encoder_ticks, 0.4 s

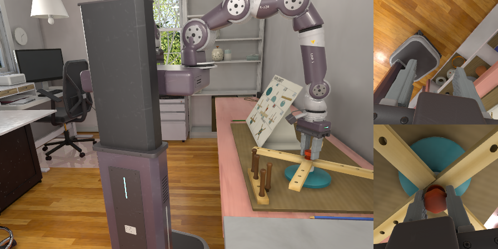R joints 91 60 17 90 -2 13 -43, 52 -583 104, -1 0 -100, -72 -70 0, 31. L joints 0 24 21 101 0 34 40, 442 189 313, 0 0 -100, 64 -76 0, 56. Torso joints 832. Base. Camera -829 -474 472, 89 34 -30, 35 -94 -4
3082,2736,2238,3074,2023,2194,1560,31,2051,2317,2283,3200,2052,2440,2498,56,832,0,0,2048

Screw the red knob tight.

3082,2731,2250,3064,2025,2197,2101,25,2051,2317,2283,3199,2052,2441,2498,56,832,0,0,2048
